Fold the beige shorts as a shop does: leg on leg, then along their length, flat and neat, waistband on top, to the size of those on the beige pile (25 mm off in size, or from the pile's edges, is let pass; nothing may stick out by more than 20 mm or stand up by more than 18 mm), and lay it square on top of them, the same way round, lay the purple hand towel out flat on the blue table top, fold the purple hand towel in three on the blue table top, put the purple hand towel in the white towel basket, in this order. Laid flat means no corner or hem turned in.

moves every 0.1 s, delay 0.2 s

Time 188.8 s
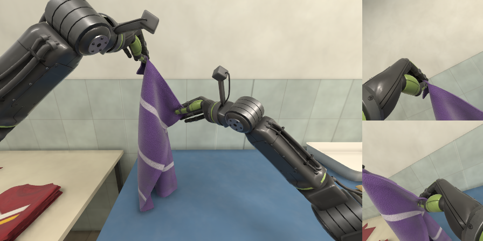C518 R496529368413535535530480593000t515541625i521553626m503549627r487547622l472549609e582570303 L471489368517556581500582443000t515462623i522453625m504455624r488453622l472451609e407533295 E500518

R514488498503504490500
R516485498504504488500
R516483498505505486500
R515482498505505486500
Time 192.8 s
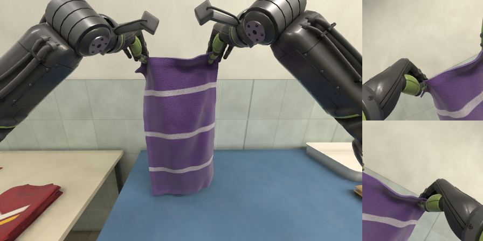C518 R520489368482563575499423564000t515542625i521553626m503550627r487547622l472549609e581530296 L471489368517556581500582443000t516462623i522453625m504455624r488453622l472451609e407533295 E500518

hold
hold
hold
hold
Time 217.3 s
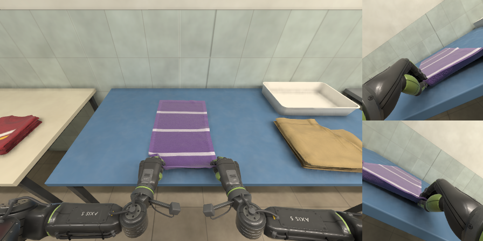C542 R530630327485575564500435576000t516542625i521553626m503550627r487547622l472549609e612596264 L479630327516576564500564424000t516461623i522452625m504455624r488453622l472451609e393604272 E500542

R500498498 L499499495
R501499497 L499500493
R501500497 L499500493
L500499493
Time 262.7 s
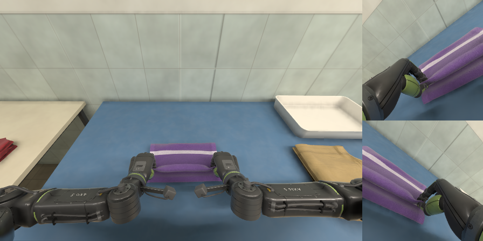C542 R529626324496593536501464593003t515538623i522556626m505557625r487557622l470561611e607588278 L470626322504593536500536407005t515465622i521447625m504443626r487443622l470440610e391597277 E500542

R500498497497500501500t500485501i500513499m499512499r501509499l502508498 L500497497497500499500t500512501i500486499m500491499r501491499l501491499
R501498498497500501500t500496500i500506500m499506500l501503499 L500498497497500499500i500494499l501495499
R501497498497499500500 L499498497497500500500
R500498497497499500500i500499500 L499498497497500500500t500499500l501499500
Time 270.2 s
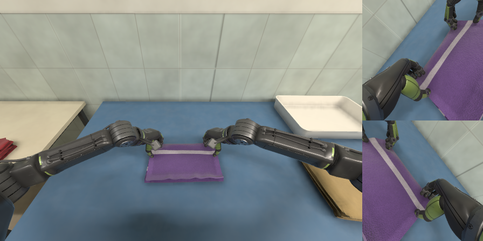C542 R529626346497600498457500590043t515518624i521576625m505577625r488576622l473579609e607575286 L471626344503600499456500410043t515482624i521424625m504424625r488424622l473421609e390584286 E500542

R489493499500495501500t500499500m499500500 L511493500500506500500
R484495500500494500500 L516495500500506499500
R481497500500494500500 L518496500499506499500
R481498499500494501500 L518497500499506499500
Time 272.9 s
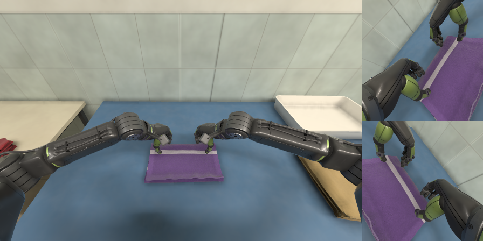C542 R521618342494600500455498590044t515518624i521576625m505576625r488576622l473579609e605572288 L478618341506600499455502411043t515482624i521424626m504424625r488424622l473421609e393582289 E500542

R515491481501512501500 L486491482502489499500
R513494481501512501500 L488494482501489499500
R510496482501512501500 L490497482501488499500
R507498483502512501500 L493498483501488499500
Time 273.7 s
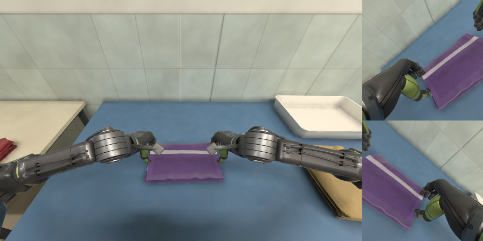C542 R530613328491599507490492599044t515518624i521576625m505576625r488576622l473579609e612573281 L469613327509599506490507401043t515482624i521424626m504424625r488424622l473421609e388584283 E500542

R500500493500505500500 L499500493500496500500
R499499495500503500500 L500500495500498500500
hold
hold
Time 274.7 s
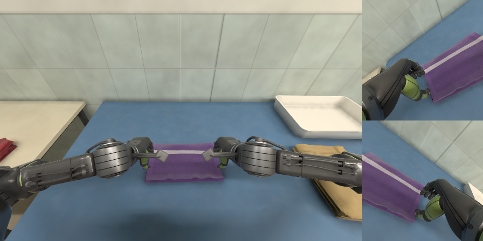C542 R530614325491599509501491600049t515515624i521579625m504579625r488579622l473581609e610575282 L468614324509599509499509400049t515485624i521421626m504421625r488421622l473418610e389586284 E500542

R496510490503500498500 L505510489502499501500
R495513490503500498500 L505514488503500502500e504508499
R495516490503500499500 L505516489503500502500
R496517493502500499500 L504516492502500501500
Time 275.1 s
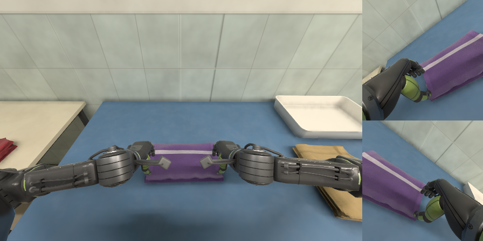C542 R529618322493599512501488599055t515512624i521582625m504582625r488582622l472585609e608579283 L470618320507599511500511401055t515488624i521418626m504418625r487418622l473415609e391589283 E500542

R497517496502500499500 L503517495502500501500
R498516498 L502517498
R498515498 L502516498
R499513499e498503500 L501513498
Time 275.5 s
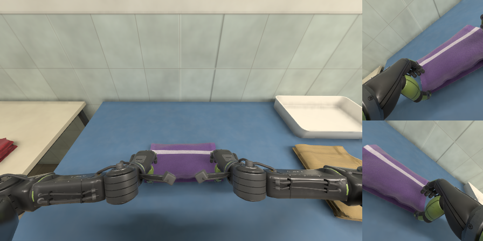C542 R528626319495599515500485599055t515512624i521582625m504582625r488582622l472585609e607584281 L472625318505599515500515401055t515488624i521418626m504418625r487418622l473415609e392594281 E500542

R499511498e499502500 L501510499
R499506499 L500507499
R500503499 L500504499
hold
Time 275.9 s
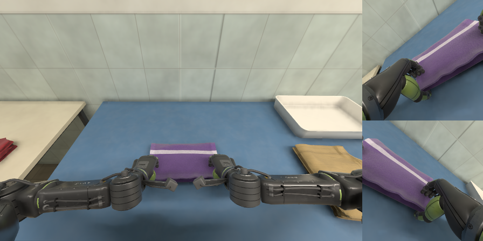C542 R527631319495599515500485599055t515512624i521582625m504582625r488582622l472585609e606585281 L472631318505599515500515401055t515488624i521418626m504418625r487418622l473415609e392596280 E500542

hold
R500500500
Li500500499
Rt500506500i500495500m500495500r500495500l500495500 Lt500494500i500504499m500505500r500505500l500504500
Li500505500
Ri500495500m500495500r500495500l500496500 L500500500i500505500m500505500r500505500l500504500
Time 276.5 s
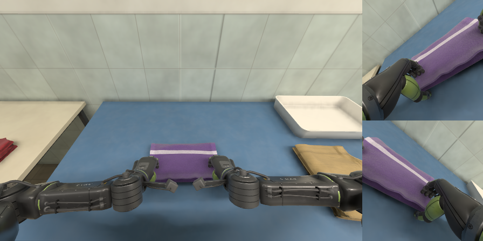C542 R527632319495599515500485599055t515512624i521582625m504582625r488582622l472585609e606586281 L472632318505599515500515401055t515488624i521418625m504418625r487418622l473416609e392596280 E500542

Rt500504500i500495500m500495500r500495500l500496500 Lt500496500i500505500m500505500r500505500l500504500
Rt500504500i500495500m500495500r500495500l500495500 Lt500497500i500505500m500505500r500505500
Ri500495500m500495500r500495500 Lt500497500i500505500m500505500r500505500l500503500
Rt500504500i500495500m500495500r500495500l500495500 Lt500496500i500505500m500505500r500505500l500503500
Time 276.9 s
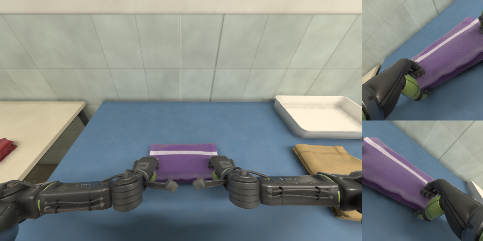C542 R527632319495599515500485599042t515518624i521576625m504576625r488576622l472578609e606586281 L472632318505599515500515401043t515482624i521424625m504424625r488424622l473421609e392596280 E500542

Rt500504500i500495500m500495500r500495500l500495500 Li500505500m500505500r500505500l500504500
Rt500504500i500495500m500495500r500495500l500495500 Lt500496500i500505500m500505500r500505500l500504500
Rt500504500i500495500m500495500r500494500l500495500 Lt500496500i500505500m500505500r500505500l500504500
Rt500504500i500494500m500495500r500494500l500495500 Lt500496500i500505500m500505500r500505500l500504500
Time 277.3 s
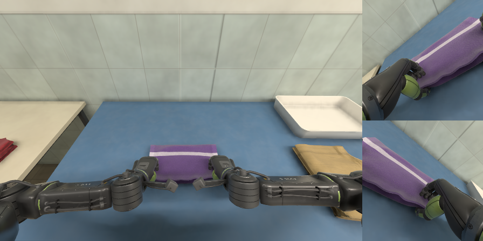C542 R527632320495599515500485599033t515523624i521571626m504571625r488570622l472572609e606586281 L472632318505599515500515401034t515478624i521429625m504429625r488430622l473426609e392596280 E500542

Rt500505500i500494500m500495500r500494500l500495500 Lt500496500i500506500m500505500r500506500l500504500
Rt500505500i500494500m500495500r500494500l500495500 Lt500495500i500506500m500505500r500506500l500505500
Rt499505500i500493500m500495501r500494499l500494500 Lt500495500i500506500m500505500r500506500l500505500
Rt499505500i500493500m500496501r500494499l500494500 Lt500495500i500507500m500505500r500506500l500505500
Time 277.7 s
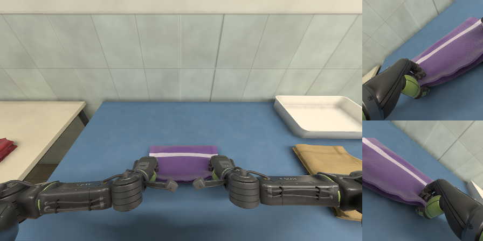C542 R527632320495599515500485599023t516527625i521565626m504565625r488564622l472566609e606586281 L472632318505599515500515401025t515475625i521434626m504434625r487436622l473431610e392596280 E500542

Rt499505500i500492499m500495500r500494499l501494500 Lt500494500i500508500m500506500r500506499l500506500
Rt500507499i500491499m500494499r500495500l501494500 Lt500494500i500509499m500506500r500506499l500506500
Rt500508499i500491499m500494499r500495500l500494500 Lt499493499i500510498m500506499r500506500l500506500
Rt500504499i500497499m500494500r500495500l500494500 Lt499492499i500510498r500505500l500506500
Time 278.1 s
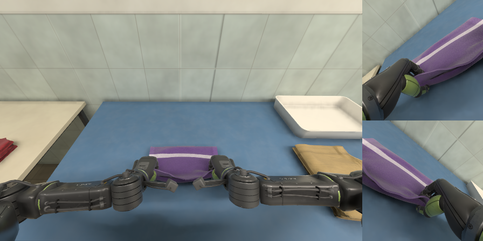C542 R527631320495599516500484599016t515529625i521560626m504560626r488557622l472558609e606586281 L472632318505599515500516401017t516471625i521439627m504439626r487443622l472438610e392596280 E500542

Rt500505499i499496499m500499500r500494500 Lt499496499i500508499m500502499r500505500l500506500
Rt502521493i499486495m500495497 Lt500488497i499507498m500504498l500506500
Rt504536485i498478491m501491495r500496499 Lt502472490i498515494m500509497l500505500
Rt506545477i498472487m501488494 Lt505458480i498522488m501513494
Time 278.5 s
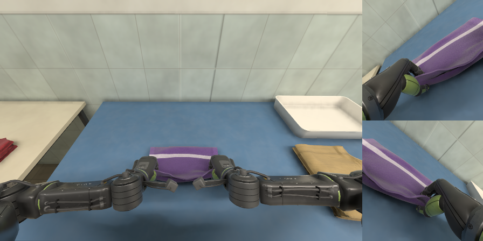C542 R527631320495599516500484599014t515529625i521558627m504558626r487553623l472552609e606586281 L472632318505599516500516401012t515471626i522445627m504441626r487449622l472445610e392596280 E500542

Lt505458477i498524487m501512494
Li499525487r500502500
Rm501488494r502493497 Lt504463479
Ri498472487m501487494l500499500 L499503499l500501500
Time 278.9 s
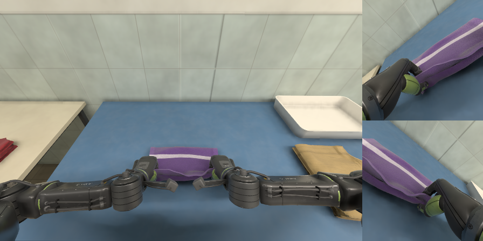C542 R527631320495599516500484599007t514535624i521557627m504558625r487552622l472551609e606586281 L472631318506599516500516401003t517462623i522444626m505444625r487450622l472449610e392596280 E500542

Rt507541478 Lt504463479i498527487m500512494
hold
Rl500499500
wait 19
R500500499 L498501499
R500498499 L499499499
R500496500 L499497500
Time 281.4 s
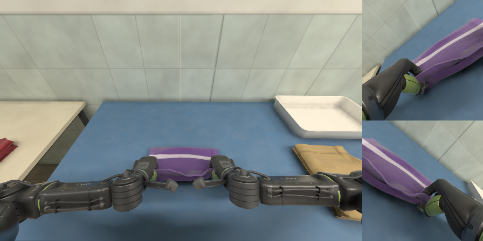C542 R527631320495599515500485599007t514535624i522556627m505557625r488550622l472550609e606586281 L472631318506599516499516401002t517461623i521443626m504444625r487451622l472450610e392596280 E500542

R500494500 L499495500500500500500i498528487m500512495
R500492500501500500500 L499492500501500500500
R500490500502500500500r500495497 L500489501r500502499
R500487500502500500500 L500487501502500500500t504462479i498528487l500501500e501494506
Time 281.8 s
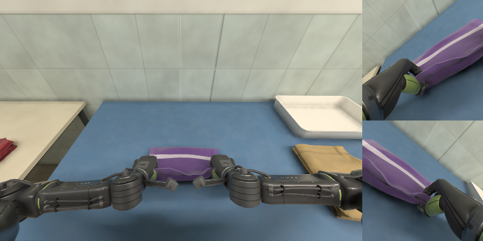C542 R527629319495599515500485599006t514535624i522556627m505557625r488550622l472550609e607585281 L472630318506599515499515401002t517461623i521443627m504445625r487451622l472450610e392595280 E500542

R500486501503500500500 L500486502503500500500m502512494
R500485502504500500500 L500485503503500500500t504461478
R500484503504500500500 L501484504504500500500i498529486
R500483504505500500500 L500482505505500500500
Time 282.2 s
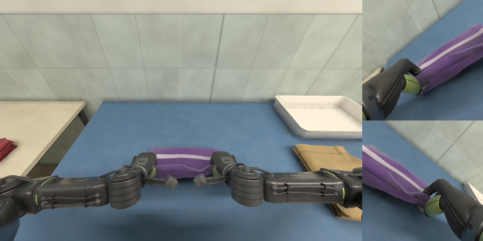C542 R527624320495598519500481598006t514536624i522556627m505558626r487550621l472550609e607583282 L472624319505598519499519402002t517462624i521444627m505446625r487452622l472451610e393593282 E500542

R500482506506500499500 L500482506506500500500
R500481508507500500500 L500481508507499500500
R500480509507500500500e500491504 L500480509507499500500
R500480509507500500500 L500479510507500500500
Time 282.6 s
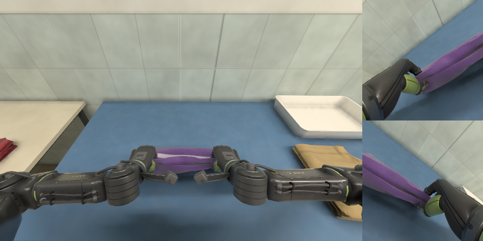C542 R527617323495596527500473596006t514536624i522557627m505558626r487550621l472550609e606581283 L472617322505596526499526404002t517461624i521443627m506446625r487453622l472451610e393591285 E500542

R500479510507500500500 L499479511507500500500
R500479511507501500500m499486493 L499479511507500500500e499490506
R500478512507501500500 L500478512508500500500e499489507
R500479512507500500500i497471486 L500479513507500500500
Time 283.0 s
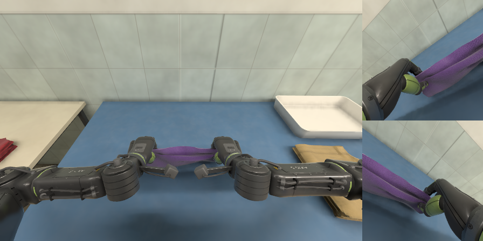C542 R527608328495593537500463593006t514536623i522557627m505558626r487550621l472550609e606578285 L472608327505593536500536407001t517461624i521443627m506445626r487453622l472451610e394588287 E500542

R500479513508500500500 L500479513507500500500
R500479513508500500500 L500479514507500500500
R500480513507500500500t507539479 L499480514507500500500
R500480514507500500500e500490503 L499480515507500500500m499513493
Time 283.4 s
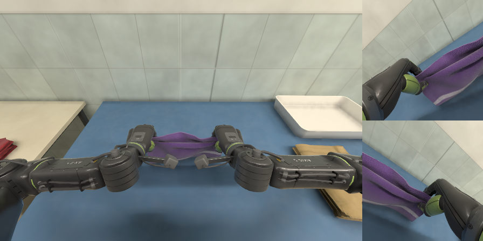C542 R527599334495588546501454589006t513537623i521557627m502558626r487550621l472550609e606575287 L473599334505589546499546411001t517461623i521443627m506445626r487453622l472451610e394584289 E500542

R500480515507500500500 L499480515507500500500
R500480515507500500500m503485493 L500480515507500500500
R500480515507500500500 L500480516507500500500
R500479516506500500500l500499500 L500480517506500500500
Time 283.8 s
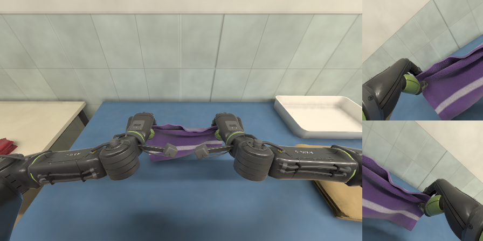C542 R527591341495584555500445584005t513538623i521558627m502558626r487550621l472550609e606572288 L472591341505584555499555416001t517460623i521443627m503445626r487453622l472451610e394581291 E500542

R500480517506500500500 L500479517506500499500e500490505
R499481517506500500500 L499480517506500499500
R500482516505500500500 L499482516505500500500i497531486
R500483515505500500500i497469486e498492503 L499483515505500500500
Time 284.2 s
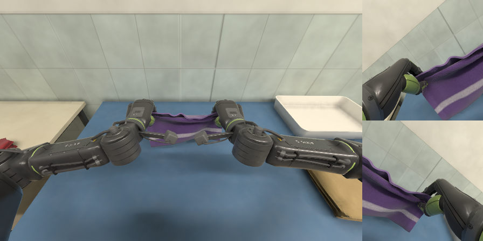C542 R527582349495578562500438578005t514538623i521558627m504559627r487550621l472549609e605569289 L473582349506578562500562422001t517460623i521442627m503445626r487453622l472451610e394577292 E500542

R500485514504500500500 L500485514504500500500t504462478
R500486513504500500500 L500486513504500500500m502514493
R500488511504500500500t506538479 L500488512504500500500t504461478
R500489509503500500500 L500489510503499500500
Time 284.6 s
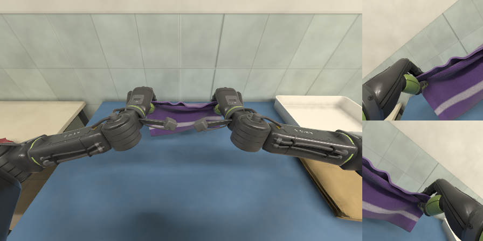C542 R527575356495575566500433575005t515538623i522558628m504559627r487550621l472549609e604567290 L473575356506574566499567425001t517461623i522443627m503445626r487453622l472451610e395575294 E500542

R500490508503500500500 L499491508502499500500
R500492506 L499493506502500500500
R500494504502500500500 L500494504502500500500
R500496503 L500495503
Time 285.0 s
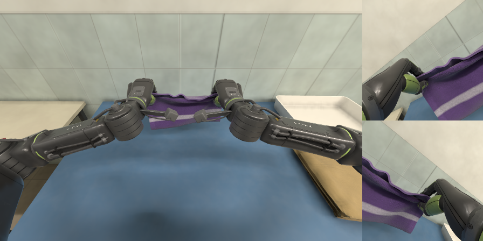C542 R527571361495572570500430572005t515538623i522558628m504559627r487550621l472549609e604566291 L473571361505572569500569428001t517460624i522443628m505445626r487453621l472451610e396574295 E500542

R500497501 L500496502501500500500
R500497500
hold
hold
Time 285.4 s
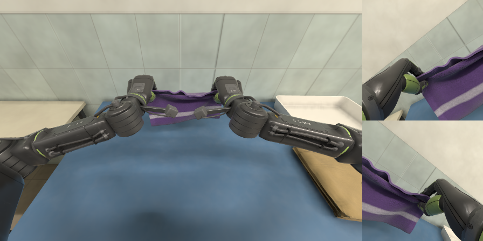C542 R527569362495571570500430571005t515538623i523558628m504559627r487550621l472549609e604565291 L473569363505571570500571429001t517460624i522443628m505445626r487453621l472451610e396574295 E500542

hold
hold
hold
hold
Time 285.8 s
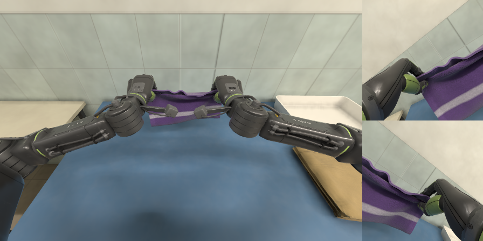C542 R527569362495571570500430571005t515538623i523558628m504559627r487550621l472549609e604565291 L473569363505571571500571429001t517460624i522443628m505445626r487453621l472451610e396574295 E500542

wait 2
B500496500
B500491500
B500485500
B500479500
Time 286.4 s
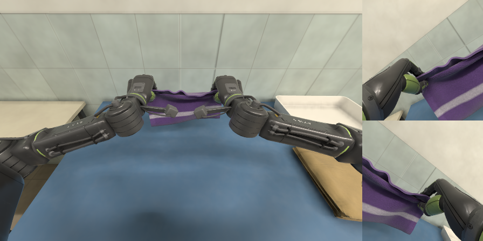C542 R528569362495571570500430571005t515538623i523558628m504559627r487550621l472549609e605565291 L473570363505571571500571429001t517460624i522443628m505445626r487453621l472451610e398574295 E500542

B500473500
B501468500
B501463500
B500459500
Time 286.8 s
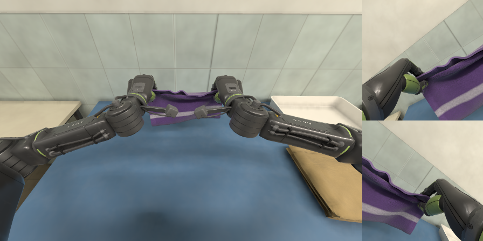C542 R528569362495571570500430571005t515538623i523558628m504559627r487550621l472549609e606565291 L473569363505571571500571429001t517460624i522443628m505445626r487453621l472451610e399574295 E500542

B500454499
B501450499
B501446500
B501443500
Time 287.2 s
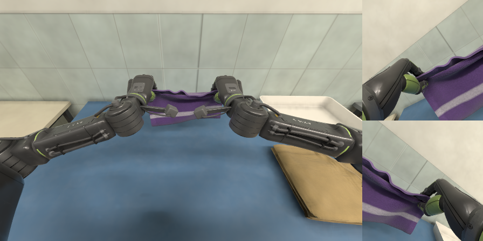C542 R528569362495571570500430571005t515538623i523558628m504559627r487550621l472549609e607565292 L473569363505571571500571429001t517460624i522443628m505445626r487453621l472451610e400574295 E500542

B500439500
B500437500
B501435500
B501434499
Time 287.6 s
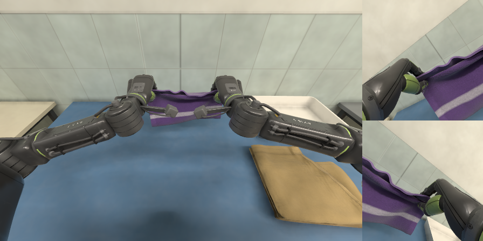C542 R528569362495571570500430571005t515538623i523558628m504559627r487550621l472549609e608565291 L473570363505571570500571429001t517460624i522443628m505445626r487453621l472451610e400574295 E500542

B501432499
B501431500
B501432500
B500432500
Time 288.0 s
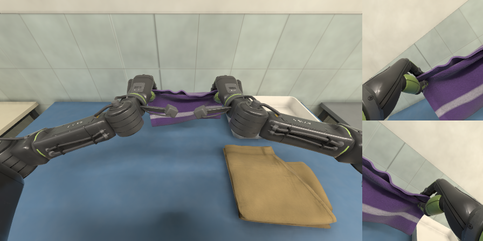C542 R527569362495571570500430571005t515538623i523558628m504559627r487550621l472549609e608565291 L473570363505571571500571429001t517460624i522443628m505445626r487453621l472451610e400574295 E500542

B500433500
B501433500
R500499499 B501436499
B501438499
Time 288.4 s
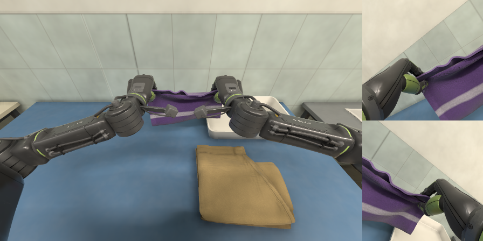C542 R527569362495571570500430571005t515538623i523558628m504559627r487550621l472549609e607565292 L473569363505571571500571429001t517460624i522443628m505445626r487453621l472451610e400574295 E500542

B501441500
B501443500
B500447500
B500451500
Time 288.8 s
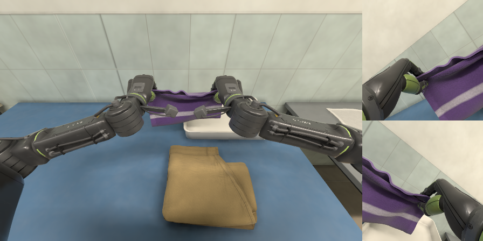C542 R527570362495571570500430571005t515538623i523558628m504559627r487550621l472549609e606565291 L473569363505571571500571429001t517460624i522443628m505445626r487453621l472451610e399574295 E500542

B500455500
B501460500
B501465500
B500470500
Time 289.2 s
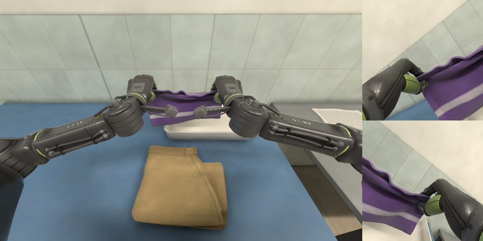C542 R527569362495571570500430571005t515538623i523558628m504559627r487550621l472549609e605565292 L472569363505571571500571429001t517460624i522443628m505445626r487453621l472451610e398574295 E500542

B500475500
B500481500
B500486500
B500492500
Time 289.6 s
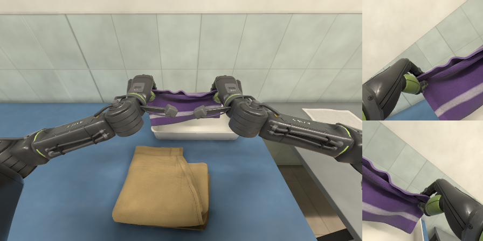C542 R527569362495571570500430571005t515538623i523558628m504559627r487550621l472549609e604565292 L472569363505571571500571429001t517460624i522443628m505445626r487453621l472451610e396574295 E500542

hold
hold
hold
hold
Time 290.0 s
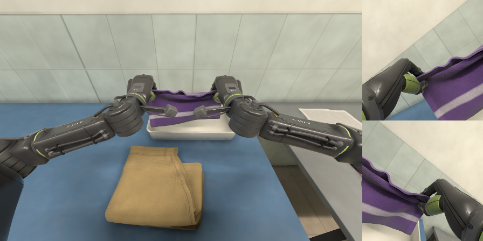C542 R527569362495571570500430571005t515538623i523558628m504559627r487550621l472549609e603565292 L472569363505571571500571429001t517460624i522443628m505445626r487453621l472451610e396574295 E500542

hold
hold
hold
hold
